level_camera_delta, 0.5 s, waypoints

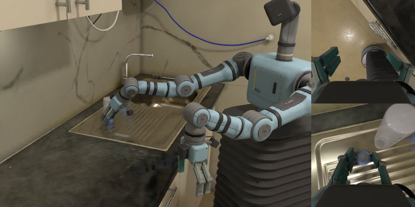R -211 633 1457, -50 80 34, 56 0 83, 49. L 126 596 875, 0 100 0, -42 0 91, 120. Camera 657, 1 36 93, 100 -2 0

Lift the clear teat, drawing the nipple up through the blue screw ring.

R500481501500500500500 L500500500
